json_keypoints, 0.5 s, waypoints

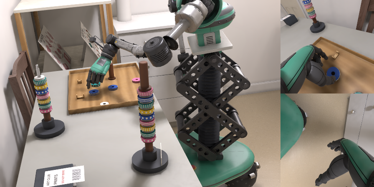R 7 -357 518, -69 16 -70, 60 -42 -69, 96, tips 15 -12 123, 21 106 124, 4 106 125, -13 107 122, -28 104 102. L 551 209 822, 34 -12 -93, -34 -94 0, 36, tips 15 -12 125, 15 -81 125, 6 -43 74, -10 -40 66, -21 -39 60. Base. Camera 243 1763 1460, 5 -91 -41, -100 -2 -7
{"right": {"points": [90.5, -376.1, 602.4, -27.4, -332.7, 557.9, 41.8, -381.2, 478.4], "thumb": [15.0, -12.1, 123.1], "index": [21.1, 105.7, 124.2], "middle": [4.0, 106.3, 125.3], "ring": [-12.5, 106.7, 121.6], "little": [-28.1, 104.4, 102.2]}, "left": {"points": [510.3, 222.8, 933.7, 542.1, 182.4, 821.7, 560.8, 234.9, 821.9], "thumb": [14.8, -11.7, 124.5], "index": [15.4, -81.4, 125.3], "middle": [6.4, -43.3, 74.2], "ring": [-9.8, -40.4, 65.8], "little": [-21.3, -38.9, 59.5]}, "base": [0.0, 0.0, 0.000]}

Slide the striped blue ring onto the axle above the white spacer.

{"right": {"points": [90.4, -376.1, 602.4, -27.5, -332.7, 557.9, 41.7, -381.2, 478.5], "thumb": [14.9, -12.0, 123.1], "index": [21.1, 105.6, 124.3], "ring": [-12.6, 106.7, 121.6]}, "left": {"points": [507.7, 209.9, 911.6, 539.4, 169.4, 799.6, 558.1, 221.8, 799.8], "thumb": [15.5, -11.7, 124.5], "index": [15.4, -81.6, 125.3], "middle": [6.5, -43.3, 74.2], "ring": [-9.9, -40.3, 65.9], "little": [-20.6, -39.0, 59.4]}, "base": [-0.1, 0.0, 0.000]}
